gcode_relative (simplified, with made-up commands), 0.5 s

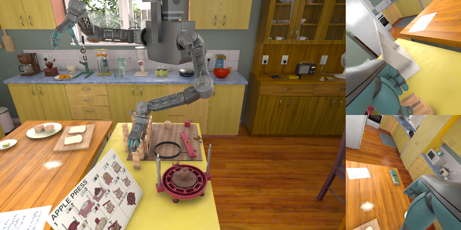R 602 -198 1525, 0 0 -100, 100 0 0, 96, tips 15 -12 123, 21 106 124, 4 106 125, -13 107 122. L 528 235 1012, 0 0 -100, -92 -39 0, 31, tips 15 -23 124, 24 -70 125, 6 -70 125, -10 -40 66. Base. Camera 1124 1054 1692, -67 -60 -44, -67 74 0

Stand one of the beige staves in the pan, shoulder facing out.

T2 G91 G1 X-0.1 Y1.1 Z-36.4 A-0.3 B0.1 C0.8 S31.4
